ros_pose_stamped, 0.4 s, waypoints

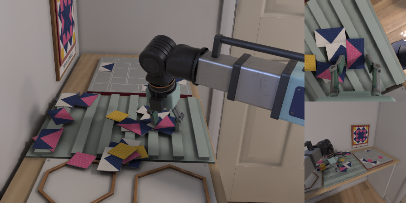R 650 43 33, 11 -34 -93, -97 -25 -2, 58. Base. Camera 141 730 510, 57 -70 -44, -76 -65 4
pose: {position: {x: 0.6504, y: 0.0430, z: 0.0332}, orientation: {x: 0.776, y: -0.604, z: 0.150, w: 0.103}}
gripper: {position: 0.0583}
base: {forward: 0.0000, left: 0.0000, turn_left: 0.000}

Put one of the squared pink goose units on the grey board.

pose: {position: {x: 0.6501, y: 0.0430, z: 0.0322}, orientation: {x: 0.776, y: -0.604, z: 0.150, w: 0.103}}
gripper: {position: 0.0463}
